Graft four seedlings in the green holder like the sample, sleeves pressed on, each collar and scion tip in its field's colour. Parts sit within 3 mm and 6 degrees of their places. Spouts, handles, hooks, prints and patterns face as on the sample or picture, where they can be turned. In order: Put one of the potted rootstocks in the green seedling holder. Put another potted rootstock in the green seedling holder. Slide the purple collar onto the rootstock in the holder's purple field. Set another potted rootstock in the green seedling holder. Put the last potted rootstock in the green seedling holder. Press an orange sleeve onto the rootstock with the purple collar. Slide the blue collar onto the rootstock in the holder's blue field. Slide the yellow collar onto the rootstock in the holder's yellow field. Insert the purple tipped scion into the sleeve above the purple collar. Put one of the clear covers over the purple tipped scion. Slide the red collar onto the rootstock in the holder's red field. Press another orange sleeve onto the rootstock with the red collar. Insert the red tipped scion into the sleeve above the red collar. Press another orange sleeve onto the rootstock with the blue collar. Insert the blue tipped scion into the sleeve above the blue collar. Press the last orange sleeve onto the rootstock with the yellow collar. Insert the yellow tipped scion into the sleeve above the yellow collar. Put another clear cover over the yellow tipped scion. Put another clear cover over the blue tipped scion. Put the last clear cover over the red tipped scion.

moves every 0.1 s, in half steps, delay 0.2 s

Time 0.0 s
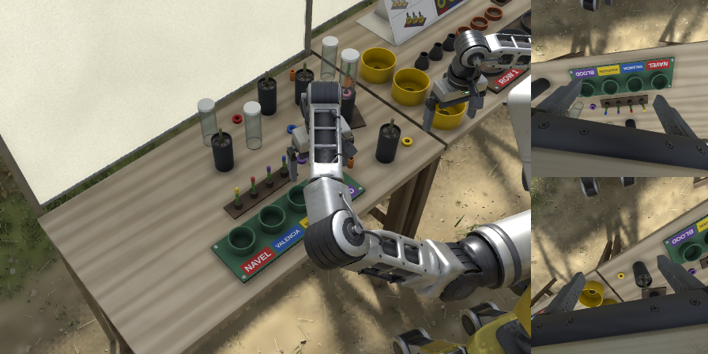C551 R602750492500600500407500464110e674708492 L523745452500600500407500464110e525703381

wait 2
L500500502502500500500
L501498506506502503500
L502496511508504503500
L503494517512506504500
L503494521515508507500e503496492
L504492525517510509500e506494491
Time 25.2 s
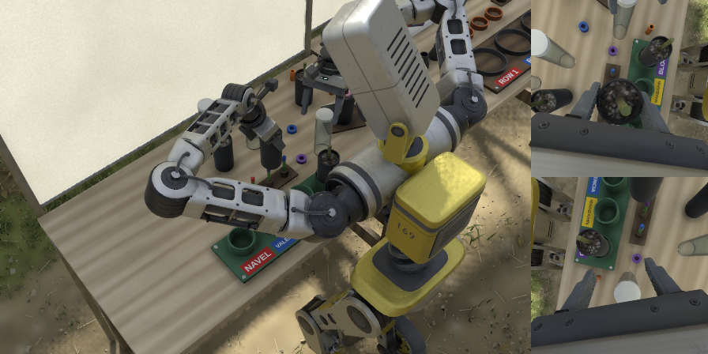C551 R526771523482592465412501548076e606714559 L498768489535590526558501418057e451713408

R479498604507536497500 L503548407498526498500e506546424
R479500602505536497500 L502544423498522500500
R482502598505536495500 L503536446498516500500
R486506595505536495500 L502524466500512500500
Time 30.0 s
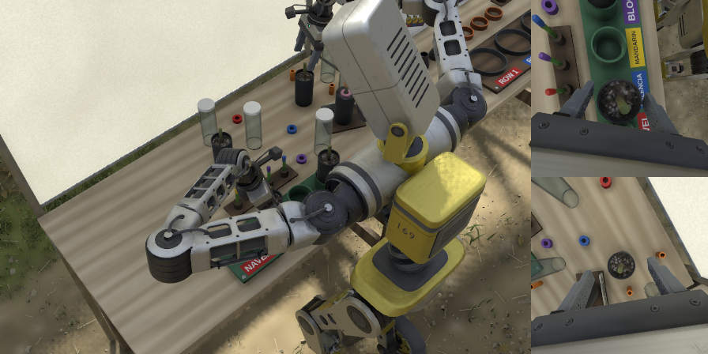C551 R520774579472596490464500593082e602716560 L499790464540590516536500407074e452728389

L502438500
L501452504500498500500
L504470511500494502500
L511488530497488504500
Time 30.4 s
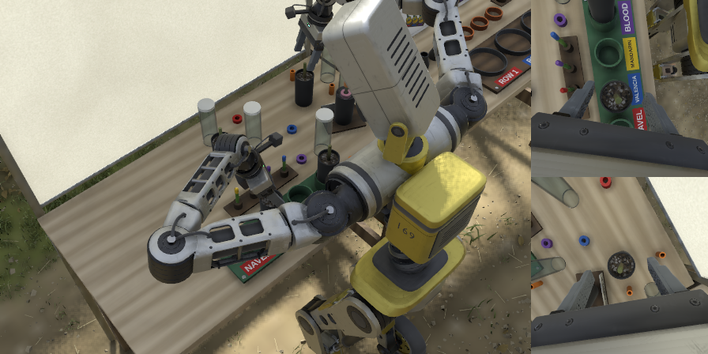C551 R520774579472596490464500593082e602716560 L499777465540590516536501407074e453725388

L520502552497480504500e489462565
L527516573497474506500
L531524586496470510488
L533530593494466509500
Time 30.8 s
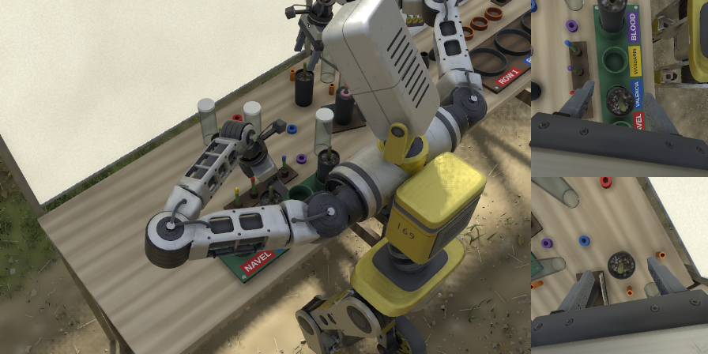C551 R520775579472596490464500593082e602716560 L502775473535592519547500411074e451718401

L533534595494466509488
L533538593492466509500e527470634
L530540588492464509500e538476626
L527542581492464509500e544488615
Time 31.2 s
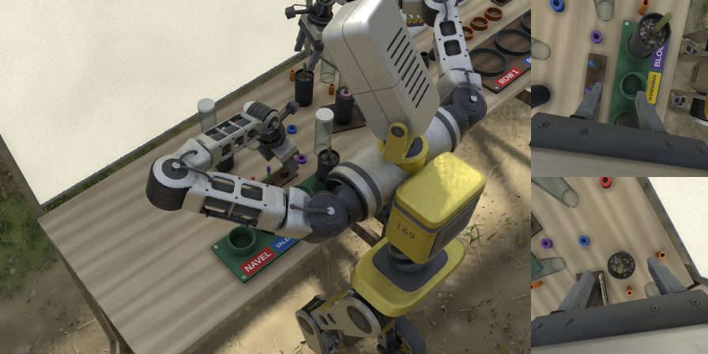C551 R520774579472596490464500593082e602716560 L509782492524595521566500425050e454710430

L523546573491466507500e548500603
L518550564491468507500e548512593
L514554553489468508500e546518580
L513558545491470507500e543524570
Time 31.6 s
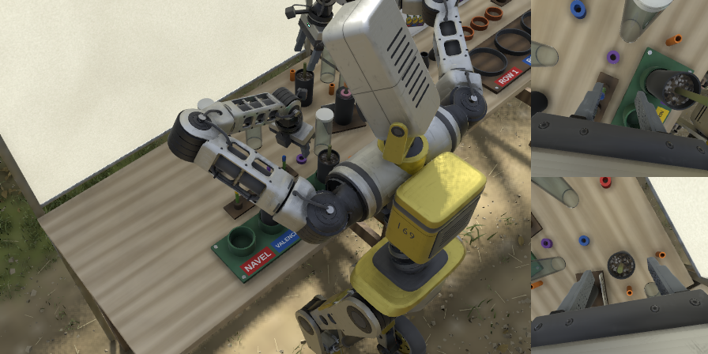C551 R520775579472596490464500593082e602716560 L515791509513597519583499444050e463710453

L514558541493474503500
L511550532498480502500
L507536521500486502500
L502520511500492502500
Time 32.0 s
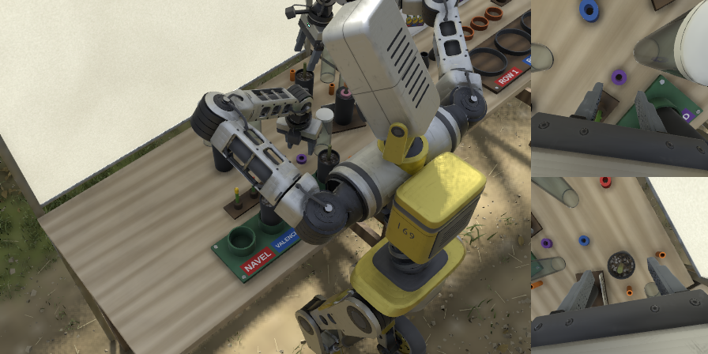C551 R520775580472596490464500593082e602716560 L518804519506599514593499463050e471716465

hold
L500502500
hold
hold
